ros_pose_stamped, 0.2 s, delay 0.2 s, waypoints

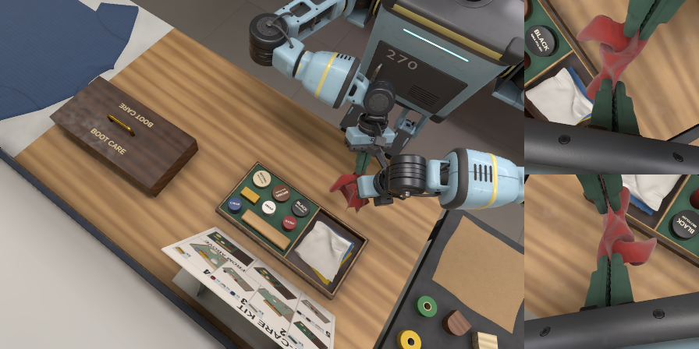R 426 16 177, 40 28 -87, 65 -75 5, 2. L 486 56 178, -11 -16 -98, -66 75 -5, 3. Base. Camera 924 -26 969, -37 -19 -91, -56 82 6
right_pose: {position: {x: 0.4257, y: 0.0163, z: 0.1774}, orientation: {x: -0.904, y: -0.344, z: -0.245, w: 0.064}}
right_gripper: {position: 0.0020}
left_pose: {position: {x: 0.4859, y: 0.0556, z: 0.1784}, orientation: {x: 0.347, y: -0.932, z: 0.057, w: 0.082}}
left_gripper: {position: 0.0026}
base: {forward: 0.0000, left: 0.0000, turn_left: 0.000}

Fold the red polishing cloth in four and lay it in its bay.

right_pose: {position: {x: 0.4783, y: 0.0223, z: 0.1795}, orientation: {x: -0.842, y: -0.470, z: -0.253, w: 0.075}}
right_gripper: {position: 0.0000}
left_pose: {position: {x: 0.5276, y: 0.0786, z: 0.1818}, orientation: {x: 0.471, y: -0.876, z: 0.090, w: 0.054}}
left_gripper: {position: 0.0058}
base: {forward: 0.0000, left: 0.0002, turn_left: 0.000}
